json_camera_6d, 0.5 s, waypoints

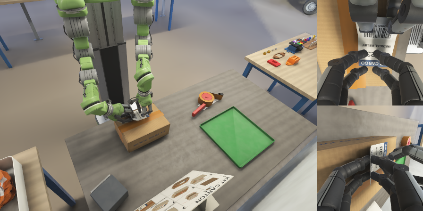R -156 56 994, 57 22 79, 64 -72 -27, 0, tips 19 -4 146, 18 7 146, -18 6 145, -18 -5 145. L -84 36 1016, -6 67 74, -52 -66 55, 9, tips 19 13 147, 18 -13 147, -18 -12 147, -18 13 147. Base. Camera 910, 7 -68 -73
{"right": {"position": [-0.156, 0.056, 0.994], "rotation": [-0.514, -0.655, 0.554, 0.637, -0.724, -0.265], "gripper": 0.000, "thumb": [0.019, -0.004, 0.146], "index": [0.018, 0.007, 0.146], "middle": [-0.018, 0.006, 0.145], "ring": [-0.018, -0.005, 0.145]}, "left": {"position": [-0.084, 0.036, 1.016], "rotation": [-0.853, 0.349, -0.387, -0.518, -0.656, 0.549], "gripper": 0.009, "thumb": [0.019, 0.013, 0.147], "index": [0.018, -0.013, 0.147], "middle": [-0.018, -0.012, 0.147], "ring": [-0.018, 0.013, 0.147]}, "base": [0.000, 0.000, 0.000]}

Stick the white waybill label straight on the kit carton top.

{"right": {"position": [-0.157, 0.056, 0.994], "rotation": [-0.515, -0.657, 0.551, 0.642, -0.721, -0.260], "gripper": 0.000, "thumb": [0.019, 0.003, 0.142], "index": [0.018, -0.006, 0.139], "middle": [-0.018, -0.005, 0.140], "ring": [-0.018, 0.003, 0.141]}, "left": {"position": [-0.088, 0.057, 1.037], "rotation": [-0.853, 0.346, -0.391, -0.518, -0.653, 0.553], "gripper": 0.009, "thumb": [0.019, 0.013, 0.147], "index": [0.018, -0.012, 0.147], "middle": [-0.018, -0.012, 0.147], "ring": [-0.018, 0.013, 0.147]}, "base": [0.000, 0.000, 0.000]}
